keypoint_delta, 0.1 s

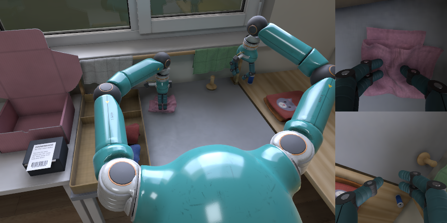R 324 551 892, -2 98 17, -65 -14 75, 26, tips 0 -22 146, 12 21 146, -12 21 147. L -25 703 865, 0 100 1, 0 -1 100, 30, tips 0 25 146, 12 -22 147, -12 -21 147. Base. Camera 721, 0 65 76, 100 0 0

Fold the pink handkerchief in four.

R500500500497500504503501497t500500500i500500500m500500500 L500504500500501514500500482t500508500i500490501m500489501
